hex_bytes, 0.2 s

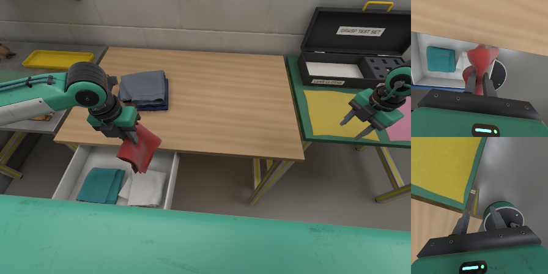R 467 506 356, -1 100 1, 42 1 -91, 50. L -221 483 303, 10 100 0, 99 -10 -9, 16. Base. Head 5 57. Camera 1438, 0 84 54, 100 0 0

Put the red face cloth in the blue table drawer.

7FC7FF7FD8008008008C67156AD8637AD7F2801EB6800800800800800
